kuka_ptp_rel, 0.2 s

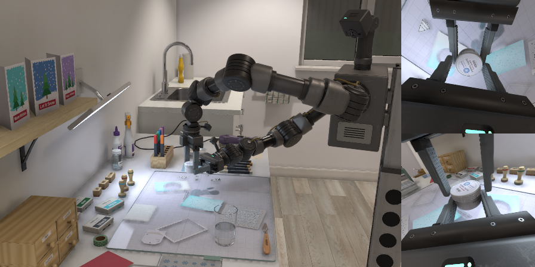R joints 46 -16 -63 48 -5 2 -147, 627 291 853, 50 86 -10, 87 -50 1, 49. L joints 109 22 -135 74 -57 26 -165, 630 293 882, 0 0 -100, -78 63 0, 64. Torso joints 681. Camera -10 1720 1438, 37 -89 -27, -92 -39 1

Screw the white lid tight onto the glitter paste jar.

R: GRIP(39.2)
L: PTP_REL {A1 -0.95, A2 0.65, A3 2.60, A4 -0.58, A5 -2.48, A6 -1.19, A7 10.59}
